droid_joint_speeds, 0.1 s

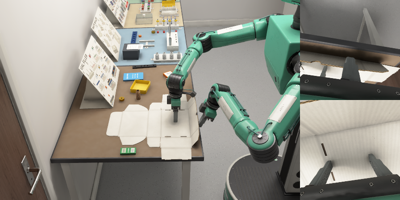R joints 76 7 -92 73 77 -82 67, 625 54 15, 2 0 -100, 0 100 0, 90. L joints 62 49 -80 128 45 -86 77, 506 186 54, 40 0 -92, 0 100 0, 0. Torso joints 690. Base. Camera 657 1409 1075, 6 -81 -58, -100 -4 -5

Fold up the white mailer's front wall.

[0.00, 0.00, 0.00, 0.00, 0.00, 0.00, 0.00, 0.18, 0.23, -0.27, 0.17, -0.74, 0.97, -0.21, -0.55, 0.99, 0.000, 0.000, 0.000, 0.00]
